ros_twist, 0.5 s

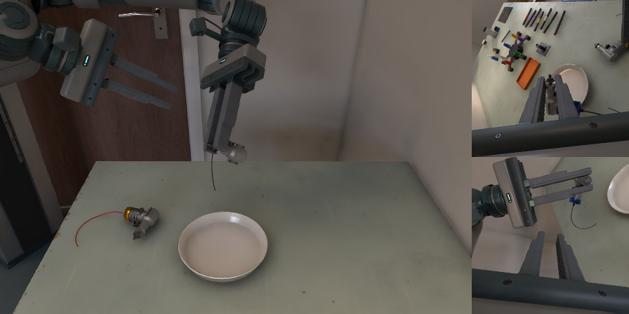R 622 73 222, 46 70 -55, 1 -62 -78, 22. L 752 49 176, 29 -75 -60, -83 10 -54, 17. Camera 1088 -371 516, -48 68 -56, 82 58 0

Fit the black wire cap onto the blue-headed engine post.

right_twist: {linear: {x: -0.001, y: -0.001, z: 0.002}, angular: {x: 0.00, y: 0.00, z: 0.00}}
right_gripper: {position: 0.022}
left_twist: {linear: {x: 0.067, y: -0.107, z: -0.135}, angular: {x: 0.63, y: -0.24, z: -0.26}}
left_gripper: {position: 0.000}
